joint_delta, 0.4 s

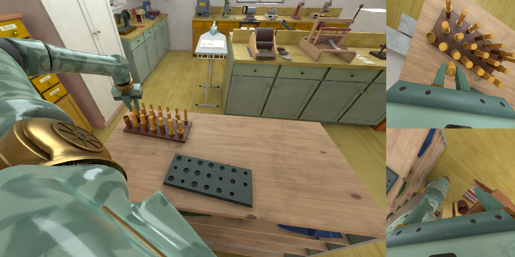R joints 142 74 -118 125 -110 121 -172, 329 -336 368, 0 1 -100, 0 -100 -1, 110. L joints 33 104 -56 92 115 -69 64, 302 656 187, 10 13 -99, 80 -61 0, 22. Torso joints 431. Base. Camera 95 59 612, 50 51 -70, 71 -70 0

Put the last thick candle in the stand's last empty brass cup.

R500500500500500500500500 L480441507293548469517478 B500500500
